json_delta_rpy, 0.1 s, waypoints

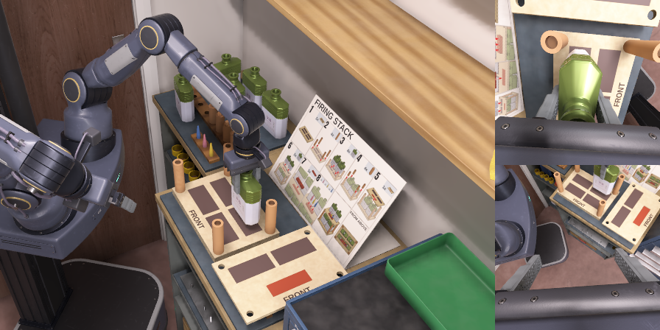R 349 -340 439, 10 54 -84, 98 -18 0, 110. L 566 27 172, 0 0 -100, -78 -63 0, 46. Base. Camera 789 -1114 1300, -14 73 -67, 98 20 1

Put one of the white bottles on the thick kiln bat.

{"right": {"position": {"x": -0.3, "y": 0.9, "z": 0.3}, "rotation": {"roll": 0.0, "pitch": 0.0, "yaw": -0.1}}, "left": {"position": {"x": -2.4, "y": -0.2, "z": -25.5}, "grip": 0.36}}
